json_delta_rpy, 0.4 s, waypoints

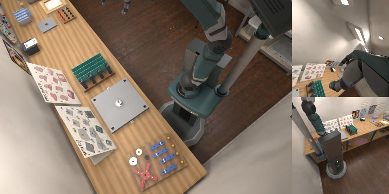R 238 -289 1671, 22 -33 -92, 40 -83 39, 40, tips 15 9 124, 16 83 125, 6 43 74. Base. Camera 568 196 2100, -27 -33 -90, -65 75 -8

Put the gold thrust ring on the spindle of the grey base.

{"arm": {"position": {"x": 97.8, "y": -13.3, "z": -102.3}, "rotation": {"roll": 5.6, "pitch": 0.2, "yaw": 9.1}, "grip": 0.40, "thumb": {"thumb_x": 0.0, "thumb_y": 1.6, "thumb_z": 0.0}, "index": {"index_x": 0.0, "index_y": 0.3, "index_z": 0.1}, "middle": {"middle_x": 0.0, "middle_y": 0.2, "middle_z": 0.7}}}
